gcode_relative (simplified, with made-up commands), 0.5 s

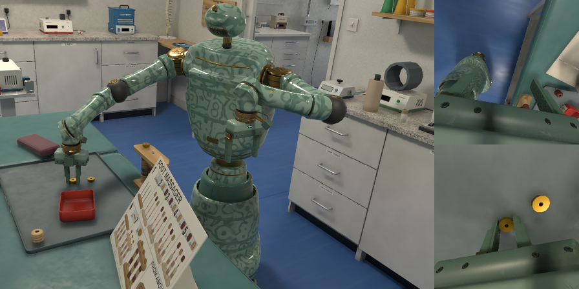R 646 -295 718, -1 -2 -100, -59 81 -1, 26. L 468 308 947, 0 0 -100, 92 -39 0, 95. Base. Camera 1546 873 1463, -79 -48 -37, -55 83 8

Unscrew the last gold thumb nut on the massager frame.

T1 G91 G1 X0.1 Y0.0 Z1.9 A0.0 B0.2 C-0.1 S39.7
